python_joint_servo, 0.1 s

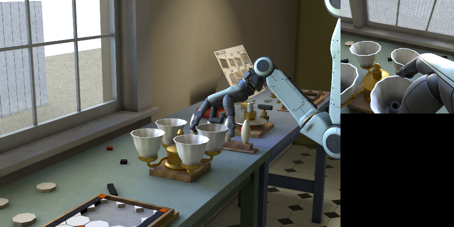R joints 54 -7 135 31 -92 6, 422 -207 936, 30 36 -88, 78 -63 1, 115, tips 19 -13 147, 31 126 149, 8 125 150, -13 48 83. Torso joints 644. Base. Camera 712 1388 1377, -9 -97 -23, -100 10 0
arm.servo_j([0.937, -0.121, 2.349, 0.547, -1.612, 0.106])
arm.gripper.move(0.115)
arm.move_thumb(0.019, -0.013, 0.147)
arm.move_index(0.031, 0.126, 0.149)
arm.move_middle(0.008, 0.125, 0.150)
arm.move_ring(-0.013, 0.048, 0.083)
torso.move(0.644)
base.move(0.000, 0.000, 0.000)

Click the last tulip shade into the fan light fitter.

arm.servo_j([0.955, -0.103, 2.360, 0.561, -1.646, 0.113])
arm.move_index(0.030, 0.126, 0.149)
arm.move_ring(-0.013, 0.048, 0.085)
